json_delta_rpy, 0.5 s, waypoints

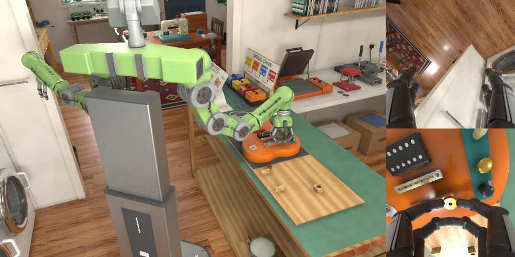R 453 -520 80, -13 -5 -99, 34 -94 0, 18, tips 19 -17 131, 18 17 131, -18 5 129, -18 -5 130. L 332 791 305, 49 23 -84, -87 19 -45, 126, tips 18 74 147, 18 -74 147, -18 -74 147, -18 74 147. Base. Camera -885 -552 966, 79 31 -52, 33 -94 -5

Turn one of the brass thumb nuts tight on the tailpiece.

{"right": {"rotation": {"roll": -0.1, "pitch": 0.1, "yaw": -0.4}, "grip": 0.19, "thumb": {"thumb_x": 0.1, "thumb_y": -2.3, "thumb_z": 0.1}, "index": {"index_x": 0.0, "index_y": 1.9, "index_z": 0.1}, "middle": {"middle_x": 0.0, "middle_y": 2.2, "middle_z": -0.1}, "ring": {"ring_x": 0.0, "ring_y": -1.4, "ring_z": 0.4}}, "left": {"position": {"x": -0.5, "y": -0.8, "z": 0.6}}, "base": {"forward": -0.2, "left": 0.3, "turn_left": 0.0}}
